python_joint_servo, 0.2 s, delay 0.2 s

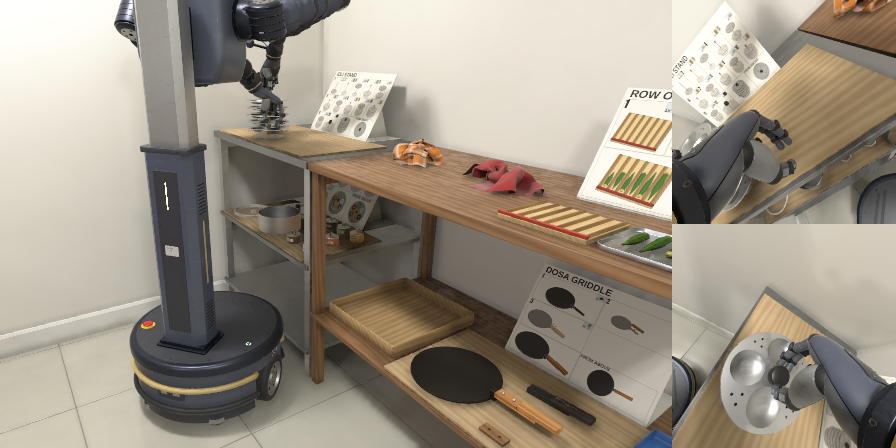R joints 110 26 -120 106 87 -45 37, 497 -35 1033, -15 -15 -98, 69 69 -21, 26, tips 15 26 124, 24 68 125, 7 66 125, -10 43 56, -22 42 51. L joints 57 8 -93 120 24 -84 66, 323 -127 937, 0 0 -100, -73 68 -1, 22, tips 15 -28 124, 23 -65 126, 6 -65 125, -10 -40 66, -21 -39 59. Torso joints 772. Base. Camera -1332 -841 1168, 91 26 -33, 28 -96 2
right.servo_j([1.921, 0.456, -2.089, 1.846, 1.520, -0.782, 0.638])
right.gripper.move(0.026)
right.move_thumb(0.015, 0.026, 0.124)
right.move_index(0.024, 0.068, 0.125)
right.move_middle(0.007, 0.066, 0.125)
right.move_ring(-0.010, 0.043, 0.056)
right.move_little(-0.022, 0.042, 0.051)
left.servo_j([1.001, 0.138, -1.630, 2.088, 0.414, -1.462, 1.156])
left.gripper.move(0.022)
left.move_thumb(0.015, -0.028, 0.124)
left.move_index(0.023, -0.065, 0.126)
left.move_middle(0.006, -0.065, 0.125)
left.move_ring(-0.010, -0.040, 0.066)
left.move_little(-0.021, -0.039, 0.059)
torso.move(0.772)
base.move(0.000, 0.000, 0.000)

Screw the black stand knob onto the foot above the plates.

right.servo_j([1.863, 0.382, -1.996, 1.896, 1.274, -1.191, 1.639])
right.gripper.move(0.011)
right.move_thumb(0.019, 0.051, 0.116)
right.move_index(0.022, 0.054, 0.121)
right.move_middle(0.006, 0.058, 0.122)
right.move_ring(-0.011, 0.044, 0.056)
right.move_little(-0.021, 0.041, 0.052)
left.servo_j([1.001, 0.139, -1.630, 2.088, 0.414, -1.461, 1.155])
left.move_thumb(0.015, -0.028, 0.125)
left.move_index(0.023, -0.066, 0.126)
left.move_middle(0.006, -0.065, 0.126)
